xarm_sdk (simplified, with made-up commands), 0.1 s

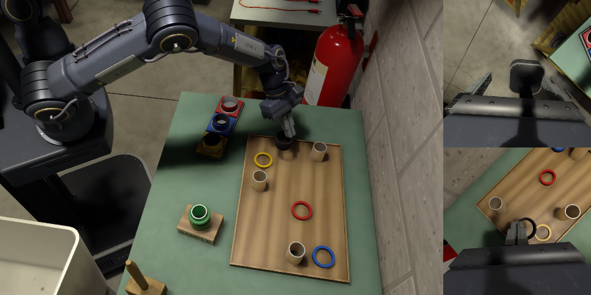R 609 -403 107, 14 -48 -87, -97 -25 -2, 2. L 416 158 243, 0 0 -100, 0 -100 0, 110. Base. Camera 168 -881 870, 25 54 -80, 90 -43 -1
right.set_servo_cartesian([608.6, -402.7, 106.9, -178.6, -30.1, -76.0])
right.set_gripper_position(17)
left.set_servo_cartesian([416.2, 158.2, 242.9, -180.0, 0.1, 0.0])
left.set_gripper_position(850)
base.move(0.0, 0.0, 0.0)

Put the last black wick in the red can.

right.set_servo_cartesian([595.3, -350.9, 125.0, -176.2, -29.8, -77.2])
right.set_gripper_position(3)
left.set_servo_cartesian([416.4, 158.3, 242.8, -180.0, 0.0, 0.0])
base.move(0.1, -0.1, 0.0)
